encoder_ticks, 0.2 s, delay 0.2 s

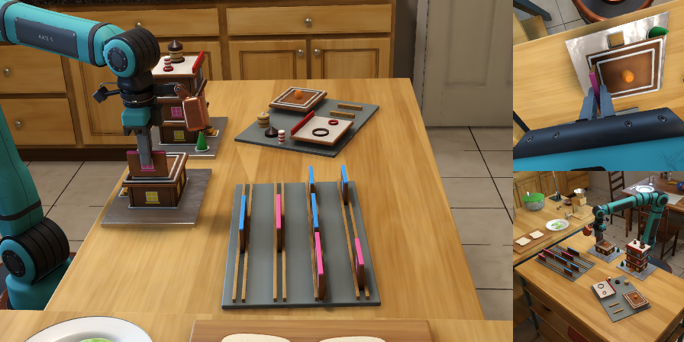R joints 13 -17 112 0 84 -26, 475 -92 992, 0 0 -100, -23 97 0, 8. Base. Camera 1120 -1228 1597, -30 84 -45, 95 31 -5
2191,1858,3323,2051,3009,1756,8,0,0,2048

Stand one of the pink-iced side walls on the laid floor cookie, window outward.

2188,1857,3337,2047,2996,1755,8,0,0,2048
